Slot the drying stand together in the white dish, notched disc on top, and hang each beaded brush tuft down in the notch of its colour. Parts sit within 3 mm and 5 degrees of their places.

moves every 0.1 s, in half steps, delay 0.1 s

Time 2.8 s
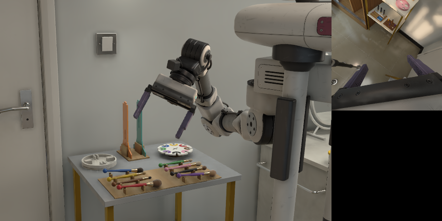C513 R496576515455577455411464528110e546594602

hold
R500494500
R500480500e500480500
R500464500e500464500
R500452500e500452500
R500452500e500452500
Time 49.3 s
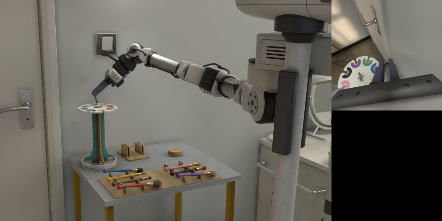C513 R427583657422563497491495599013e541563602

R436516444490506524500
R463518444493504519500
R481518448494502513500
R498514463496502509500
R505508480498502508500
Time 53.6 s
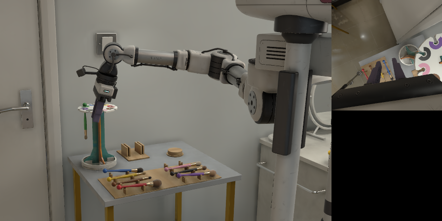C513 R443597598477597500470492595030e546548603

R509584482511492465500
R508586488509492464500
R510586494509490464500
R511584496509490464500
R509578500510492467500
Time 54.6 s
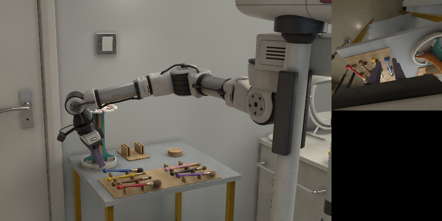C513 R447632595531594516455500589030e517558590

R500500500501500498500
hold
R500500500
R502504501
R502512501499500502500
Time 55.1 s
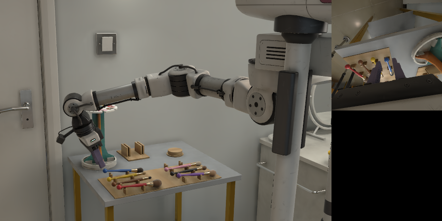C513 R447632596532594516455500589030e517558590

R504522500
R508530502497502501500
R510530503
R507520504499500502500
R504510502
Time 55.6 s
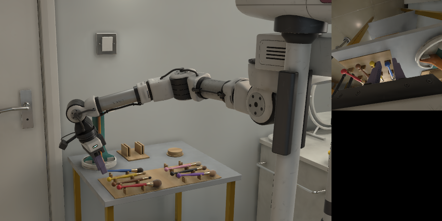C513 R449639596531594515455501589030e518562591

hold
hold
R500500500500500500470
hold
hold
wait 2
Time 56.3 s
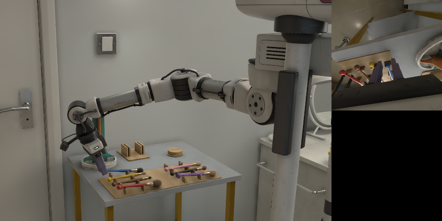C513 R449639596530594515455501589015e519562591

hold
hold
hold
R500486500499502502500
R504470502499502506500
R513444509498506513500
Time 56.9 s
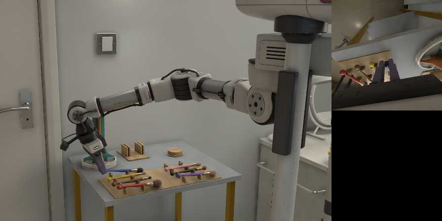C513 R449637596529595514456500590014e520560592

R526426515497508521500
R538414523497510525500e593460546
R541412529497512528500
R541412538497514530500
R540416545495512529500
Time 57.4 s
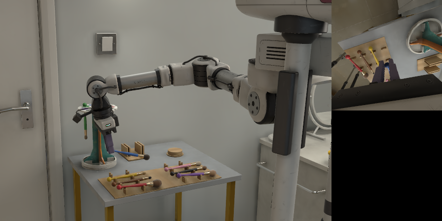C513 R457617602510599511464493593014e544549603

R538420554494512530500
R534424562496514531500
R528428570497514532500
R521432575497514534500
R514438580496514536500
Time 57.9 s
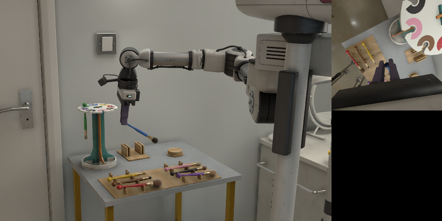C513 R466596618482598508478488597013e568545606

R504444587496514536500
R491452591497514534500
R477460591497514534500
R463470589497514534500
R450478587497512532500
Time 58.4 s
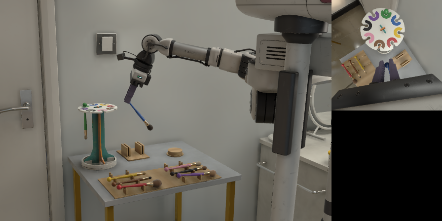C513 R464583641453588508495488599013e574551607

R436488580497512532500
R426498573497514532500
R417504559497514532500
R411512541497514532500
R411520514497514534500
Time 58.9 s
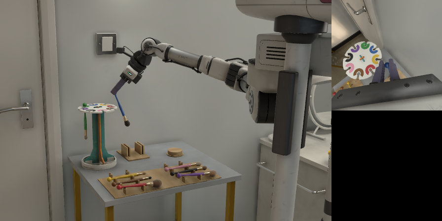C513 R446581660431572511509493599013e560560607

R417524492497514532500
R433524478498512530500
R448520470498508526500
R472516475497506519500
R491510482498504513500
